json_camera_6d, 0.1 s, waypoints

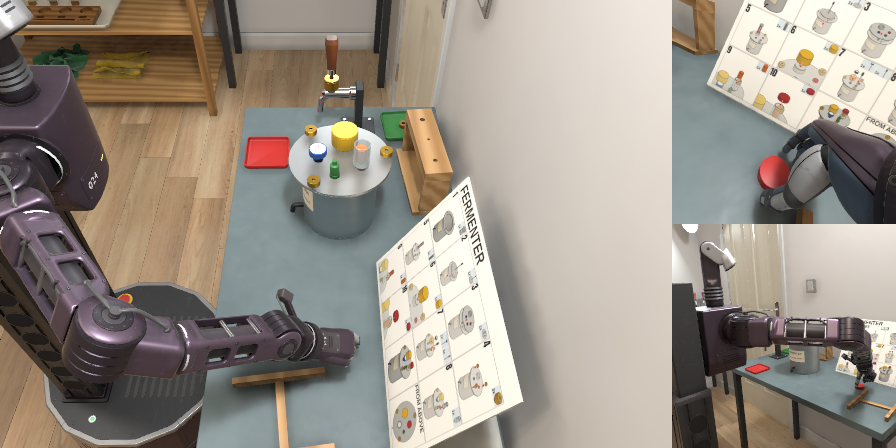R 1 231 1049, -1 38 93, 100 -1 2, 35, tips 13 7 105, 13 72 105, 5 37 63, -8 34 56, -18 33 50. Base. Camera 1722, 1 -65 -76
{"arm": {"position": [0.001, 0.231, 1.049], "rotation": [-0.015, -0.926, 0.378, 1.000, -0.009, 0.017], "gripper": 0.035, "thumb": [0.013, 0.007, 0.105], "index": [0.013, 0.072, 0.105], "middle": [0.005, 0.037, 0.063], "ring": [-0.008, 0.034, 0.056], "little": [-0.018, 0.033, 0.050]}, "base": [0.000, 0.000, 0.000]}

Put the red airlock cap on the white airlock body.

{"arm": {"position": [0.000, 0.237, 1.058], "rotation": [-0.009, -0.925, 0.379, 1.000, -0.005, 0.010], "gripper": 0.035, "thumb": [0.013, 0.007, 0.105], "index": [0.013, 0.072, 0.105], "middle": [0.005, 0.036, 0.062], "ring": [-0.008, 0.034, 0.056], "little": [-0.018, 0.033, 0.050]}, "base": [0.000, 0.000, 0.000]}
